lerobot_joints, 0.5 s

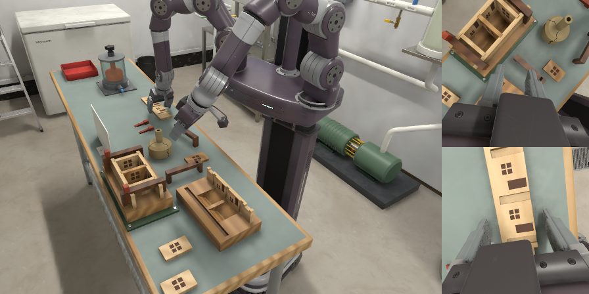R joints 60 36 53 95 40 -28 4, 171 -520 28, -11 -41 -90, -97 24 1, 86. L joints -19 14 39 91 59 29 -105, 449 -43 236, 16 -49 -86, -96 -29 -2, 36. Torso joints 830. Base. Camera 982 615 782, -60 -55 -58, -69 72 3
{"right_j1.pos": 60.4, "right_j2.pos": 35.6, "right_j3.pos": 52.6, "right_j4.pos": 94.8, "right_j5.pos": 40.2, "right_j6.pos": -27.8, "right_j7.pos": 3.6, "right_grip.pos": 92, "left_j1.pos": -19.0, "left_j2.pos": 13.6, "left_j3.pos": 39.1, "left_j4.pos": 91.2, "left_j5.pos": 58.5, "left_j6.pos": 28.8, "left_j7.pos": -105.3, "left_grip.pos": 39, "t1.pos": 830.1, "forward.pos": 0.0, "left.pos": 0.0, "turn_left.pos": 0.0}

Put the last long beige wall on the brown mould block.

{"right_j1.pos": 61.0, "right_j2.pos": 37.3, "right_j3.pos": 53.2, "right_j4.pos": 92.9, "right_j5.pos": 38.9, "right_j6.pos": -28.3, "right_j7.pos": 4.4, "right_grip.pos": 92, "left_j1.pos": -18.9, "left_j2.pos": 13.6, "left_j3.pos": 39.1, "left_j4.pos": 91.2, "left_j5.pos": 58.4, "left_j6.pos": 28.8, "left_j7.pos": -105.3, "left_grip.pos": 38, "t1.pos": 830.2, "forward.pos": 0.1, "left.pos": 0.0, "turn_left.pos": 0.0}
